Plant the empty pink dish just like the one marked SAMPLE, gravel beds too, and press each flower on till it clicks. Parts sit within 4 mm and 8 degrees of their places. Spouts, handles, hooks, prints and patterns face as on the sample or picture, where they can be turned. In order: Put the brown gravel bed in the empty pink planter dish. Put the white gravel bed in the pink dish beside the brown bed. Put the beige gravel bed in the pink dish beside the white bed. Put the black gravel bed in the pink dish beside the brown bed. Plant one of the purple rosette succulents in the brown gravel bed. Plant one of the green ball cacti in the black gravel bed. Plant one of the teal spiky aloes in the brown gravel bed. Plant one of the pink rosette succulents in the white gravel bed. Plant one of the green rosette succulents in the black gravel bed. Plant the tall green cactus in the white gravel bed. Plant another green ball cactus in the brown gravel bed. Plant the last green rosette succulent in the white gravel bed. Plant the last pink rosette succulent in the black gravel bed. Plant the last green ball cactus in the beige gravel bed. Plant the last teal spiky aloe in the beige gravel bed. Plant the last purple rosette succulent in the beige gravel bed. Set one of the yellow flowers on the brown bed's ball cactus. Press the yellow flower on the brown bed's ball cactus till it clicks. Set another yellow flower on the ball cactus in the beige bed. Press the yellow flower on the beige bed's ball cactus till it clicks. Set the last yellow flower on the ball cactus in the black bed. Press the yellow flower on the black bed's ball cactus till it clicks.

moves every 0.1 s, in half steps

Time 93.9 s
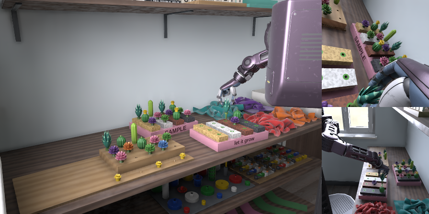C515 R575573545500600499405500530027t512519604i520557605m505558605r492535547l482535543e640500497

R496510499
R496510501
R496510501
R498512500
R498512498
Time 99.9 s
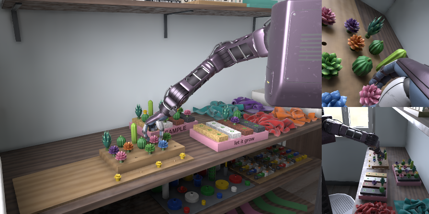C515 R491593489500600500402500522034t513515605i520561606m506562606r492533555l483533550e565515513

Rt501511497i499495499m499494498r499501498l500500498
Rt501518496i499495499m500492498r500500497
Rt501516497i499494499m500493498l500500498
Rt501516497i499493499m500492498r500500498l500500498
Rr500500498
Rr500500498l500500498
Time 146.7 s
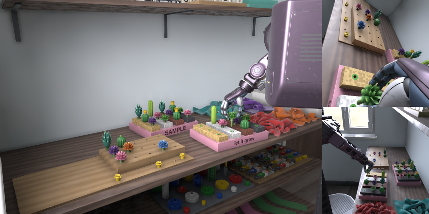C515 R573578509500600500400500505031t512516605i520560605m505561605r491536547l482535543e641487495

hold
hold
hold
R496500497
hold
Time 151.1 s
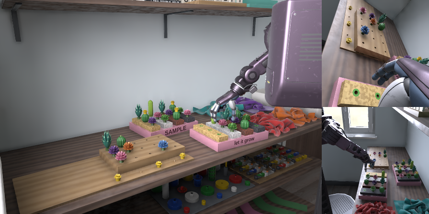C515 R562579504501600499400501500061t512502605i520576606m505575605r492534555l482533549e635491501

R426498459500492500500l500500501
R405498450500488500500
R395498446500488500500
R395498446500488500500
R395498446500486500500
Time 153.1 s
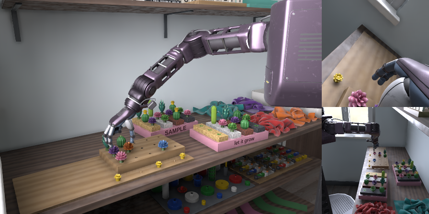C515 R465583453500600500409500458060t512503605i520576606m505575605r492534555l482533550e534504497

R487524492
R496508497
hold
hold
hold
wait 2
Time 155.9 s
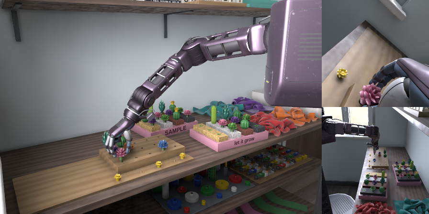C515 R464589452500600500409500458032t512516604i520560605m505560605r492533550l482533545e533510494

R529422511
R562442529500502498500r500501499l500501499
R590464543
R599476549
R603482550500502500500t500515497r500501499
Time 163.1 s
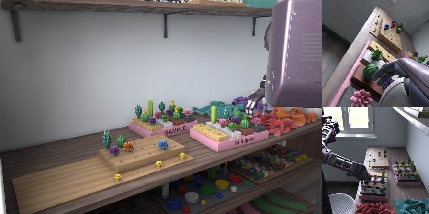C515 R604580526499600500405499468056t512505604i520574606m505573605r491534551l482534546e652509482

R424450479500510500500m501500500r500500502
R401470473500512500500l500500501
R391486470500512500500r500500502l501500501
R390496469500514500500
R390500469500514500500r500500502
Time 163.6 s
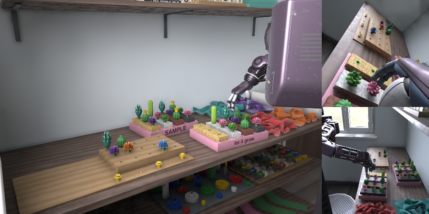C515 R580573519500600500402500478057t512505604i520574606m506574605r491534554l482534549e648502488

R390502469500514500500l500499501
R390502469500516500500
R388504467500516500500
R388504467500516502500
R388504465500516502500
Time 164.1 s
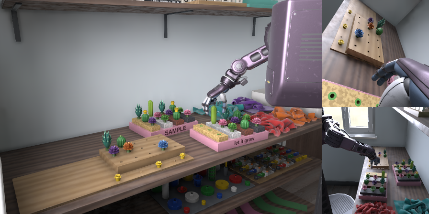C515 R552574512500600500400500491057t512505604i520574606m506574605r491534555l482533550e631495504

R390504465498518502500
R390502467500518500500
R391502470500518500500
R391504472502518500500
R391504470500518500500
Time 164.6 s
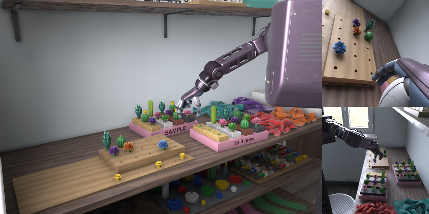C515 R524575504500600500400500505057t512505604i520574606m506574605r491534555l482533550e607501515

R391502470500518500500
R390502469500518502500
R391504470502516502500e382508501
R392504468502514500500
R391502470502514500500
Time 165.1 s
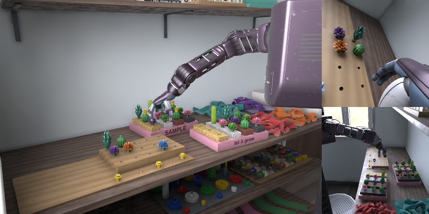C515 R496576496500600500402500520057t512505604i520574606m506574605r491534555l482533550e576504517

R394504468500514500500
R394506468500514500500
R396510468500512500500
R401518471500512502500e407516452
R411524475502510502500
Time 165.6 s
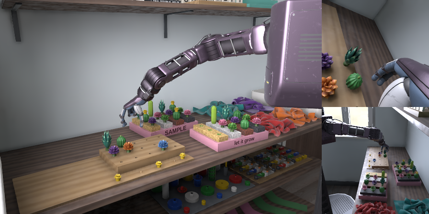C515 R469578488501600499405501531057t512505604i520574606m506574605r491534555l482533550e549509507

R434530481502508502500
R462534488
R485524493500502500500
hold
hold
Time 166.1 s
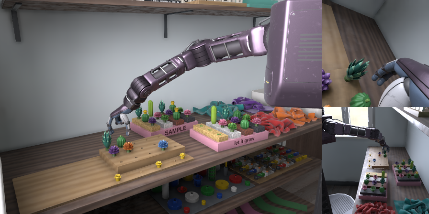C515 R459585485500600500406501535057t512505604i520574606m506574605r491534555l482533550e539513499

hold
hold
hold
R504498499
hold
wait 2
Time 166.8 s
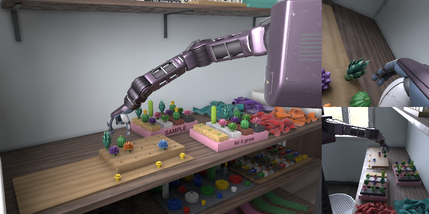C515 R459584485500600500406500534057t512505604i520574606m506574605r491534555l482533550e540513500

R502522500t500512500i500489500m500488500
R504544501
R504548499t500511500i500490500m500488500
R500534498t500510500i500491500m500493500
R500518498t500508500m500495500
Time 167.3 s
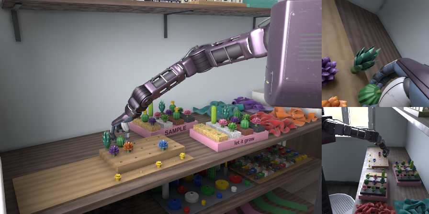C515 R460593486500600500406500535030t512518605i520560606m506560606r491534555l482533550e539518498

Rt500499500m500499500
R502504498t501505499i499497499m500497499r500500499
Rt502511497i499494498m499494498r500500497l501500498
Rt502516496i499493498m499493498
hold
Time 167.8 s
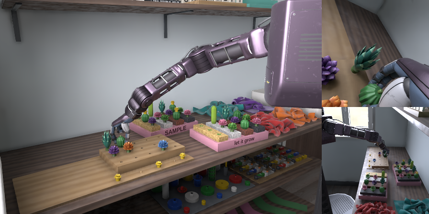C515 R460594486500600500406500534028t512518604i520558605m505558605r491534553l482533548e539519498

Rt502516496i499492498m500493498r500500498l501500498
Rr500500498
Rr500500498l500500498
R502490498
R502472498t501515497r500500498l500500498
R502446498e506464515
R506422499e512450522
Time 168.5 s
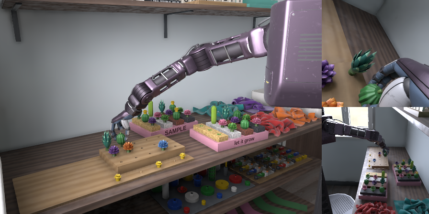C515 R460589486500600500406500535028t512518604i520558605m505558605r492534550l482533545e540515499

R530424505t501516496r500501498l500501499e531454534
R568446519500502500500e563464549
R597468528500504500500
R610480533
R610488531500502500500
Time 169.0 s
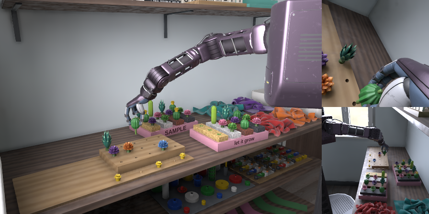C515 R477576491499600500407500536027t512518604i520558605m505558605r492535548l482534544e556507511

R612492531500502498500
R610494531500504498500r500501499l500501499
R610494533
R610494533500504500500
R610494533
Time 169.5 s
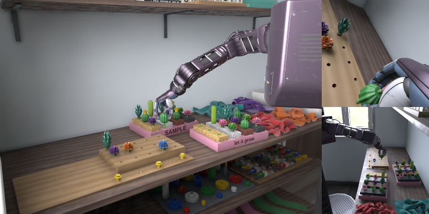C515 R505574500499600500408499539027t512518604i520558605m505558605r492535547l482535543e584505517

R610494533500504498500
R608492532
R607494530498504500500
R608498532e615480464
R604504532500502500500
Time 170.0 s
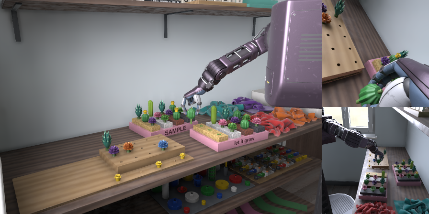C515 R533573509499600500409500541027t512518604i520558605m505558605r492535547l482535543e614500513

R599512529500502498500e592484459
R580520521500502498500
R554530515
R529530509
R510516504
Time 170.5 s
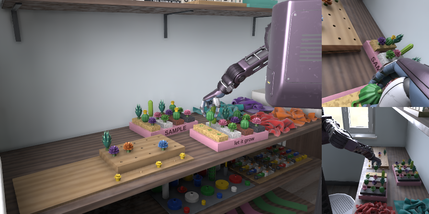C515 R551579515500600500409500542027t512518604i520558605m505558605r492535547l482535543e629498506

R500504500
hold
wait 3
R496500499
R494500499
hold
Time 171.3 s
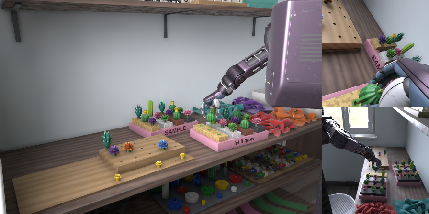C515 R551579515500600500409500542027t512518604i520558605m505558605r492535547l482535543e628498506

hold
hold
R500502498
R500506498
R500510500500502498500
R498512500
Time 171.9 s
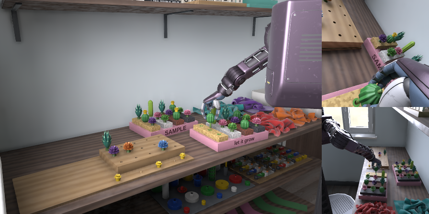C515 R551581515501600500410501543027t512518604i520558605m505558605r492535547l482535543e628498506

R496512501
R496510501
R498510502
R498510502
R498512498
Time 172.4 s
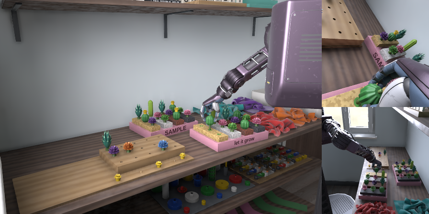C515 R550584516501600500410501543027t512518604i520558605m505558605r492535547l482535543e626500507

R498512498
R500512498
R500514498
R498514498
R498514498
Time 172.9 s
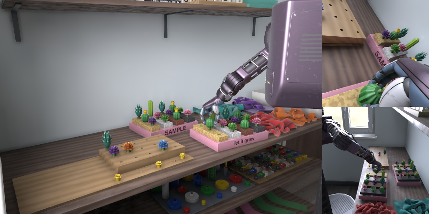C515 R550586516501600500410501543027t512518604i520558605m505558605r492535547l482535543e625501508

R500514500
R500516500
R498516498
R498514498
R500510500
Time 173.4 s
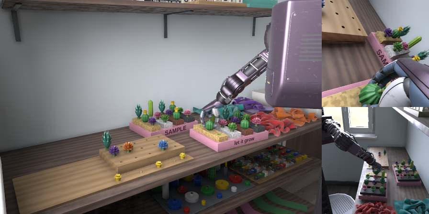C515 R550589516501600500410501543027t512518604i520558605m505558605r492535547l482535543e623502509

hold
R500504498
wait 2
Rt501510498i499495499m501495498
Rt500502500i500499500m500499500e493492505
R498502500t500499500i500502500m500501500
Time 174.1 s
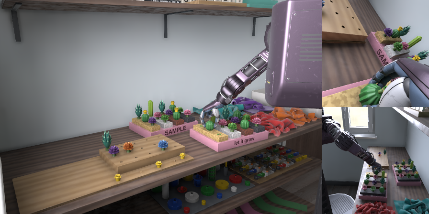C515 R551589516501600500410501543029t512517604i520559605m505559605r492535547l482535543e623502509

R498498498t500497500i500504500m499503500
R500486498t500494500i500507500m500507500r500500501l500500501
R496470497t501486500i500513500m500516500r500500503l500500502
R485456493t501490500m500512500r500499503l500499502
R464450486r500499505l501498505
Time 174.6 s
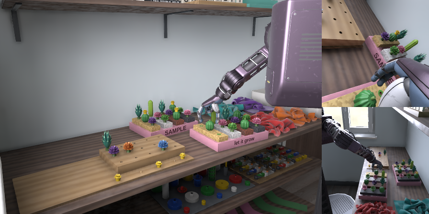C515 R549583515501600500410501543055t512505605i520572605m505573605r492535550l481534545e624499509

R435460475t500499500m500501500l500499503
R410472467r500500503l500500503
R395482462r500500502
R391486460500502500500
R393488460r500500501l501500501
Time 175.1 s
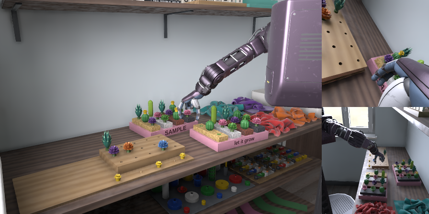C515 R525577506501600500410501544057t512504605i520573605m505574605r492534554l482533549e606502515

R395490460r500499501l501499501
R395490460l500500501
R393490460502502502500r500500501l500500501
R393488460
R393490458e391502486
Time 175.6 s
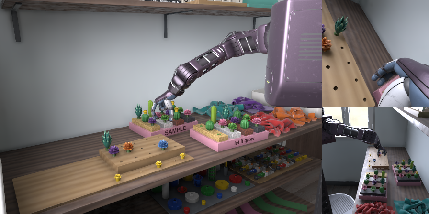C515 R498574496500600500411500545057t512505605i520573605m505574605r492534556l482533550e578506517

R395490458
R395488460500502500500
R397488461
R395490460
R395494460
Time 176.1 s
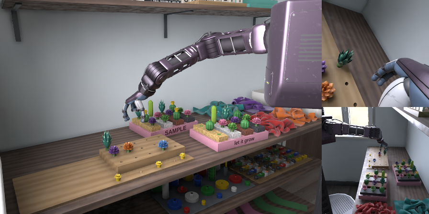C515 R471572486501600500411501546057t512505605i520573605m505574605r492534556l482533550e551506508

R395496460502502502500e409506440
R403504462e419506438
R413510465
R435522475
R458528485500500502500
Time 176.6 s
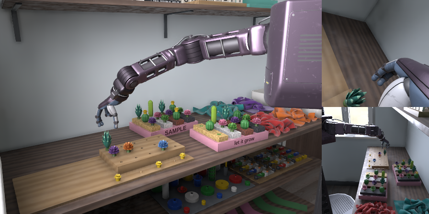C515 R449575478501600500411501547057t512505605i520573605m505574605r492534556l482533550e531509493

R483522493
hold
R502500498
R502500498
hold
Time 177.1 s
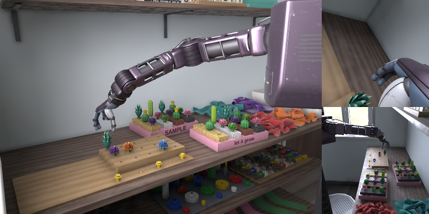C515 R447577478500600500411500547057t512505605i520573605m505574605r492534556l482533550e529511490

hold
hold
R504498499
hold
hold
hold
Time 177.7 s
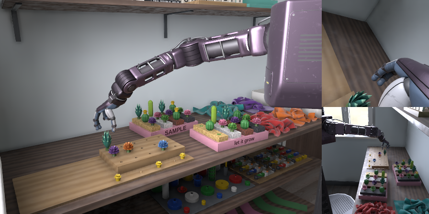C515 R448577478500600500411500547057t512505605i520573605m505574605r492534556l482533550e529511490

R503520496t500506500i500494500m500494500
R503542496t500512500i500488500m500488500
R502546498t500511500i500488500m500488500
R500534498t500511500i500488500m500488500
R501518496t500510500i500494500m500495500
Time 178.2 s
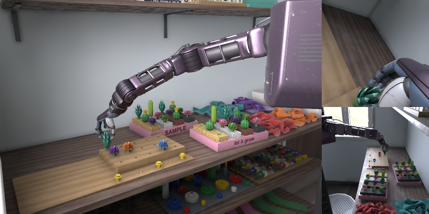C515 R448586478500600500411500546029t512517605i520559606m505559605r492534556l482533550e529516488

R501508496t500503500i500495500m500495500
R502504498t501503499i499497499m500498499
Rt502508497i499495498m500495498r500500498l500500498
Rt502515496i499493498m500494498
Rm500494498r500500497l501500498
